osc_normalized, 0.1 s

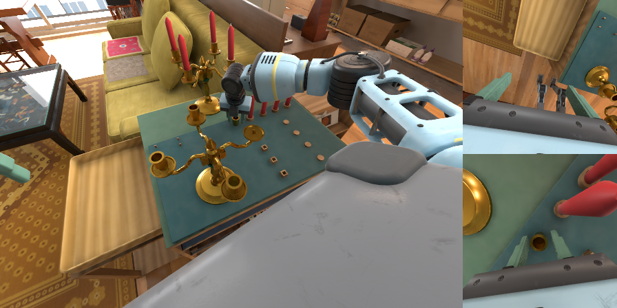R 643 -340 38, 15 -14 -98, -70 -72 0, 44. L 473 225 305, 0 0 -100, 0 -100 0, 110. Base. Head -32 54. Camera 199 -39 528, 50 -31 -81, -53 -85 0

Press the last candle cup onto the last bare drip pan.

[0.000, 0.000, 0.000, 0.000, 0.000, 0.000, 0.20, 0.000, 0.000, 0.000, 0.000, 0.000, 0.000, -1.00, 0.000, 0.000, 0.000, 0.000, 0.000]
